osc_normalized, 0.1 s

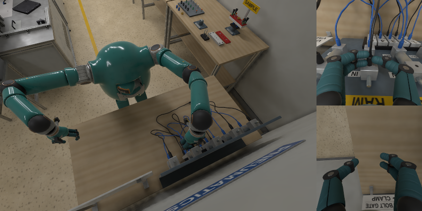R 344 -421 177, 1 0 -100, 0 100 0, 50, tips 0 -34 146, 12 33 147, -12 33 147. L 646 156 281, 15 0 -99, 1 100 0, 5, tips 0 13 130, 12 -8 130, -12 -10 132. Base. Camera 722 -64 974, -42 20 -88, 40 92 2

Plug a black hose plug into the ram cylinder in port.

[0.000, 0.000, 0.000, 0.000, 0.000, 0.000, 0.20, 0.000, 0.000, 0.000, 0.000, 0.000, 0.000, 0.000, 0.000, 0.000, -0.004, 0.002, -0.001, 0.000, 0.000, 0.000, 1.00, 0.000, 0.000, 0.000, 0.000, 0.000, 0.000, 0.000, 0.000, 0.000, 0.000, 0.000, 0.000]
